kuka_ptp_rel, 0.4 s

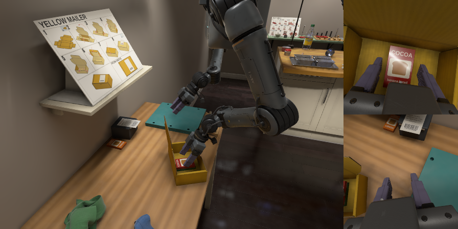R joints -16 42 -73 120 51 -36 11, 225 -115 991, 63 21 -75, 33 -94 2, 40. L joints -30 21 -57 97 57 -35 25, 155 139 874, 49 13 -86, 25 -97 0, 72. Torso joints 765. Base. Camera 147 919 1569, 8 -86 -51, -100 -9 0

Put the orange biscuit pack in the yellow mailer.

R: PTP_REL {A1 0.00, A2 -0.01, A3 0.00, A4 0.14, A5 0.08, A6 -0.08, A7 -0.14}
L: PTP_REL {A1 -7.75, A2 15.92, A3 2.40, A4 21.32, A5 -6.84, A6 -1.82, A7 -5.29}
SET_torso({t1 -0.8})
